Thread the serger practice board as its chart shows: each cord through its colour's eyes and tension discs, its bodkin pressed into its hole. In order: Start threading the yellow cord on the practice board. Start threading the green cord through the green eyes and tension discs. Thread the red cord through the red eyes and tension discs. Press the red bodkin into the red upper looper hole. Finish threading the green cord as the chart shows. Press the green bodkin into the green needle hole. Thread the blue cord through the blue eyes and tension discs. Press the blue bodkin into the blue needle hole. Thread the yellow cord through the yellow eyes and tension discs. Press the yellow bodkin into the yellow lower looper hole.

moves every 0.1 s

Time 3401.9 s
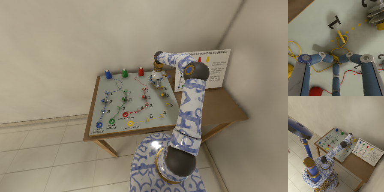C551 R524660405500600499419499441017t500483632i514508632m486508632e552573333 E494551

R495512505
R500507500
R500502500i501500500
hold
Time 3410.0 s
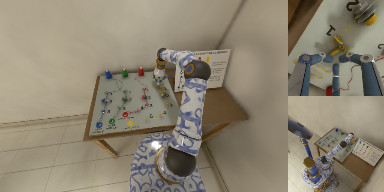C551 R530654404499600498405499469015t500484632i514508632m487507632e552569330 E494551

R502501504499519499500t500502500i497498499m503499499
R502501504499519499500t500501501i500500501m500500501
R501501504499518500500t500501499i498499499m501499499
R501501505499518500500t500500501i501500501m499500501
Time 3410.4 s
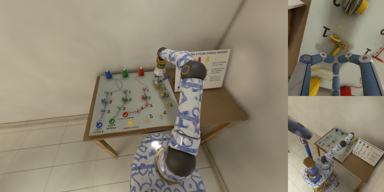C551 R531655406499600497400499498012t500486632i512507632m488507632e550571332 E494551

R502501504499518499500e498506505
R501501504499518499500t500500501
R502502504499519500500
R502502505499519500500
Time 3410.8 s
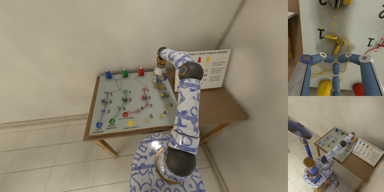C551 R531655408499600495403500526013t500485633i513507633m488507632e548573334 E494551

R502502505499518499500
R501501504499518499500
R501502504499518499500
R501502504499517499500
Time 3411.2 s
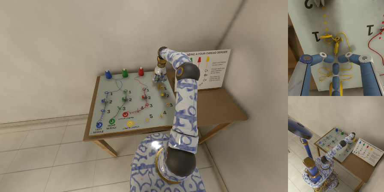C551 R532656410499600494414502552013t500485633i513507633m488507632e546576336 E494551

R501501502499511499500
hold
hold
hold
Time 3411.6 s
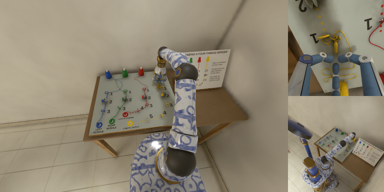C551 R532657410499600493420504560013t500485633i513507633m488507632e545577336 E494551

R500503501500502500500
R501508502500503500500
R502511502500502500500
R502511501
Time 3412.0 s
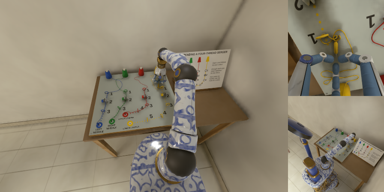C551 R533660411499600493422504562013t500485633i513507633m488507632e545578337 E494551

R501509501
R500508501
R500506500
R500504500
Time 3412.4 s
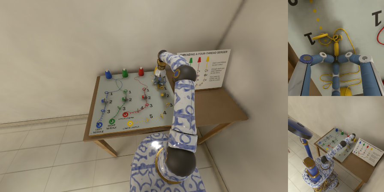C551 R533663411499600493422504562013t500485633i513507633m488507632e545580338 E494551

R500502500
hold
hold
hold
R500500500
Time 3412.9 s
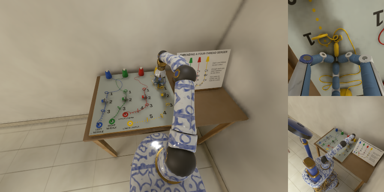C551 R533664411499600493422504562013t500485633i513507633m488507632e545580338 E494551

R500501500
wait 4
R500501500
Rm500501501
R500501500500501500500
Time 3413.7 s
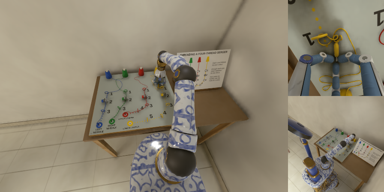C551 R533664411499600493422504562013t500486633i513507633m488507632e545580338 E494551

Rm499501501
hold
hold
R499500500500497500500
R498499500500496500500m499501502
